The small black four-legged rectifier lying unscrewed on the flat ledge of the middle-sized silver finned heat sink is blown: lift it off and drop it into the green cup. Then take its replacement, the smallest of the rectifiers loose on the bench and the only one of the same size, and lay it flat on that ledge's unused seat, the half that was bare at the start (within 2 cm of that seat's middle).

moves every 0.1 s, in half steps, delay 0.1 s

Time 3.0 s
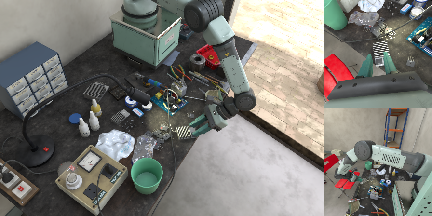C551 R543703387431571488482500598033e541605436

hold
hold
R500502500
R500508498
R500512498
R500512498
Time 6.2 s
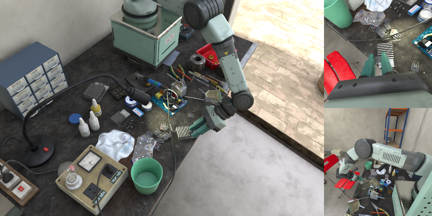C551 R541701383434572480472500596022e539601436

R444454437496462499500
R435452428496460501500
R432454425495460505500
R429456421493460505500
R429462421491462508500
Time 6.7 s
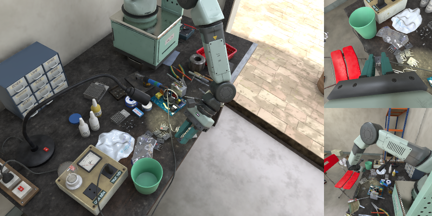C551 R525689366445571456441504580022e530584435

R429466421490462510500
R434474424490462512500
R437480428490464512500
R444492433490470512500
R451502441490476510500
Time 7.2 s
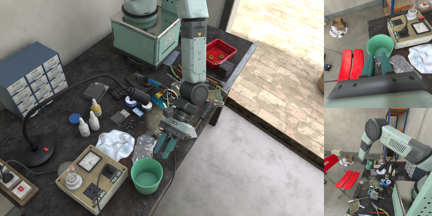C551 R507681346458562434417503555022e523580433

R461510452491484508500
R470512465495490505500
R484506480
hold
hold
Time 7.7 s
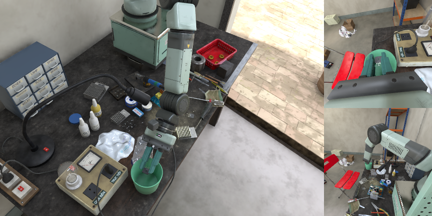C551 R498683335464556425410500543022e518586429

R500500500
R500500500500500500511
hold
hold
hold
hold
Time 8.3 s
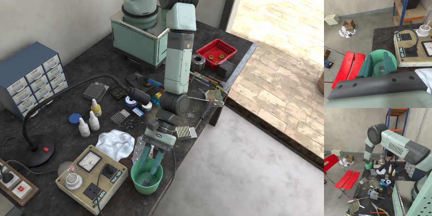C551 R498683334464555425410500543033e518586429

hold
R509494515502502498500
R518490531503506493500
R528490546506512487500
R535492559509520480500
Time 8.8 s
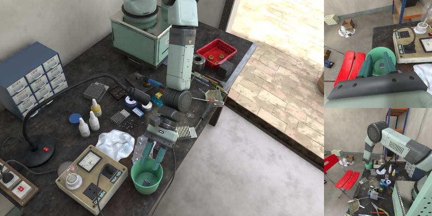C551 R500681339464558427411503546033e519583430

R538500568512528474500
R546508577515536469500e495464517
R549518585515542469500e492472512
R553526592517544471500
R556534598518546475500
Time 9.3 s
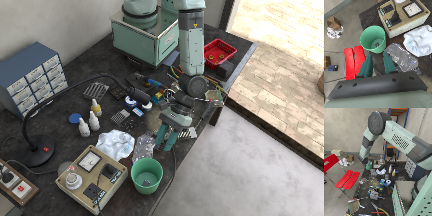C551 R512683359461574446431516571033e520573435

R556536600516550477500
R556540600515550479500
R556544598515550481500
R555544596516552485500
R555544592516554489500
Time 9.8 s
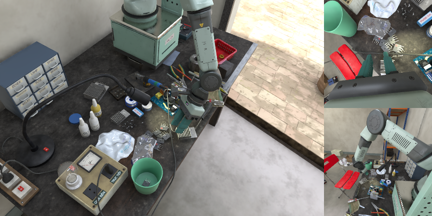C551 R526693384459588475472514595033e522573436

R552544588515552493500
R547540581515550495500
R541536570512542498500
R533532559510534500500
R529526550508524501500
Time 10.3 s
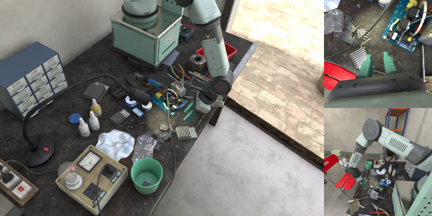C551 R539703406459591504515503599033e527582434

R521520539504514501500
R512512520502506500500
hold
hold
hold
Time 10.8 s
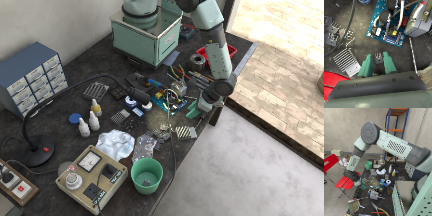C551 R542707413459591511525500597033e530586434

R500502500
R500506500500502500500
R500510498500504500500
R500510498
R500508500
R500506500
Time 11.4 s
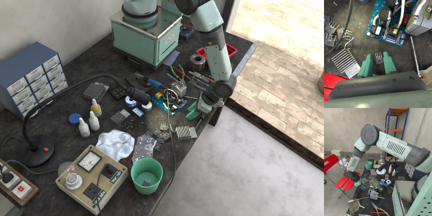C551 R542709413459591511527500596033e530588434

R500506500
R500506500
R500504500
R500500500
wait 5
R500500500500500500485
hold
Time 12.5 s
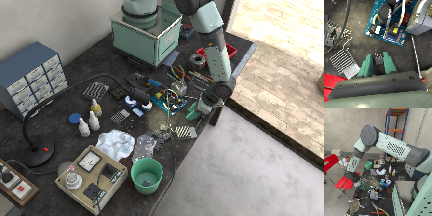C551 R542710413460591511527500596033e530589433

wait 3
R500500500500500500495
hold
hold
R500488500500506500500
R500476500500512500500
R502468498500524500500
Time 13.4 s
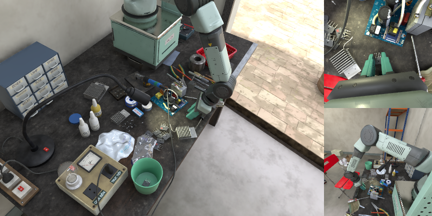C551 R542709413460591512528500596022e530588434

R501468496500534500500
R501468492500546500500
R502468489500556500500
R502472487500560500500
R502476487500562500500
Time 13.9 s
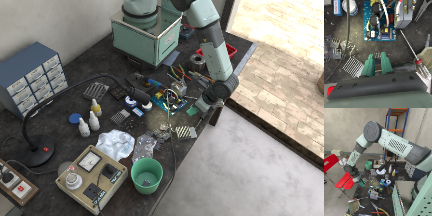C551 R543700411466591525560500580022e524584432

R502480486500562500500
R503482483500564500500
R503488483502564500500
R503492483502564500500
R503496483500564500500
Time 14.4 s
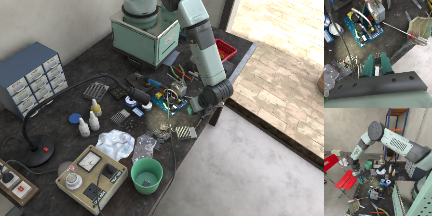C551 R544695407485591539594500535022e517584429

R503498481498564500500
R503502481500564500500
R503502481500562498500
R503506481500564498500
R505508481500564500500
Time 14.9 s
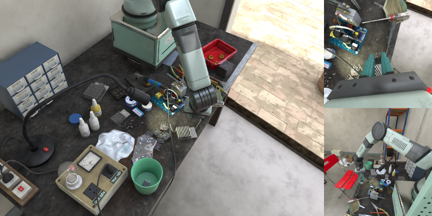C551 R544695402509591541597500477022e510583427

R505510483500562500500
R505510481500562500500
R501512484500564500500
R501514484500564500500
R504516485498562500500
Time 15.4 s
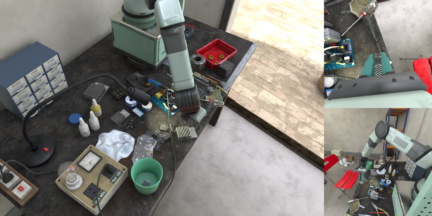C551 R545698398531591529568501427022e504581426

R504516487498560500500
R502516489500550500500
R500516490500540500500
R501518492500526500500
R501516494500518500500
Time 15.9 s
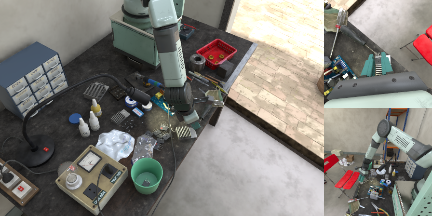C551 R546702394541591511525500403022e500580426

hold
hold
hold
R500504500
R500508500
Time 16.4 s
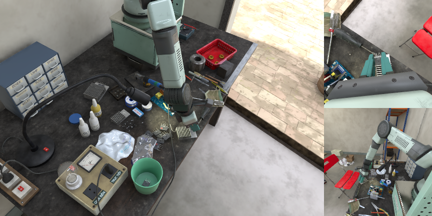C551 R546704393541591508518500402022e500581425

R500510502
R500512502
R500512500
R500512498
R500510500
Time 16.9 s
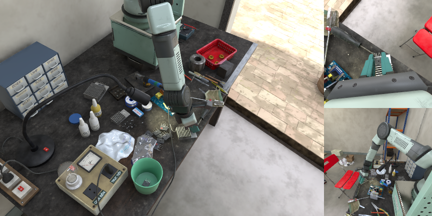C551 R546707393541591508518500402022e500583424

R500508500
R500504500
R500504500
R498506502
R500500500
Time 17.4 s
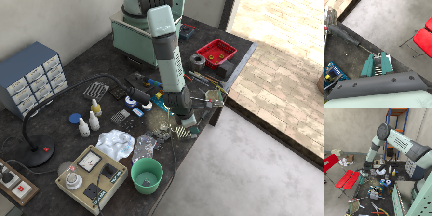C551 R546709393541591508518500402022e499585424

hold
R500500500
hold
hold
hold
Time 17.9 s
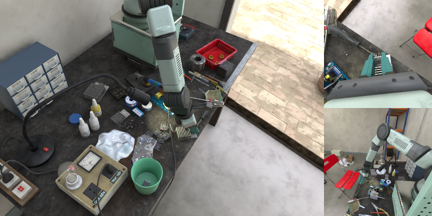C551 R546708393541591508518500402022e500585424

R500500500500500500512
R500500502
hold
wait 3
R500490500
R500478500
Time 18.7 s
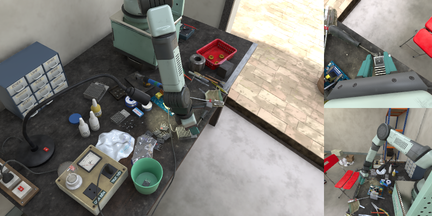C551 R546708394541591508518500402034e499585424

R498458498
R498442498
R496430499
R494426501
R492432499
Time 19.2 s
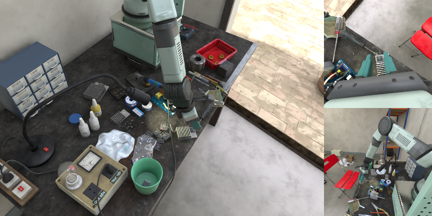C551 R546697393541591508518500402034e499575428

R494444499
R496462499500500500500
R496478499
hold
hold
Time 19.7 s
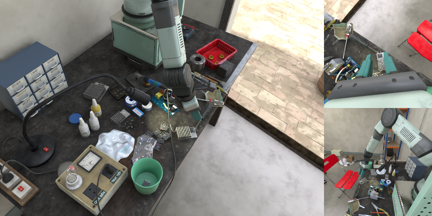C551 R544684393541591507518500402034e499565434

hold
hold
hold
hold
hold
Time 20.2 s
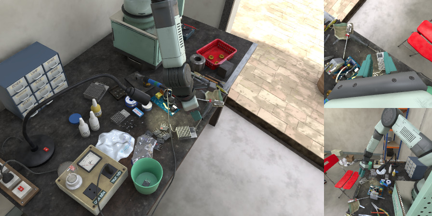C551 R544684393541591508518500402034e499565434

hold
hold
hold
hold
hold
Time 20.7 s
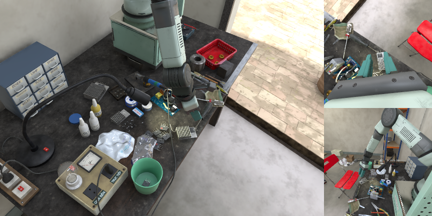C551 R544684393541591508518500402034e499565434

done
